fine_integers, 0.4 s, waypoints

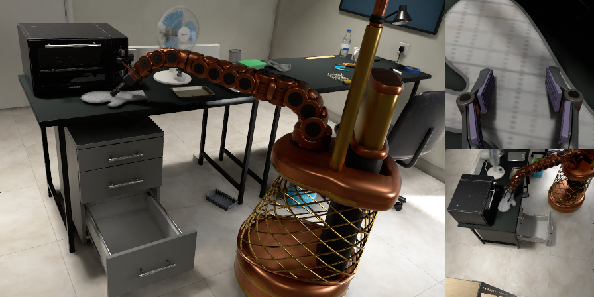R 969 -75 789, 70 6 -71, 8 -100 0, 60. Camera 142 1538 1469, 16 -87 -47, -97 -23 11
96869,-7538,78888,-28740,-1131,-11768,6018

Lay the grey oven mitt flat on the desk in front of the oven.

98013,-7410,78462,-28609,-1075,-12220,5991
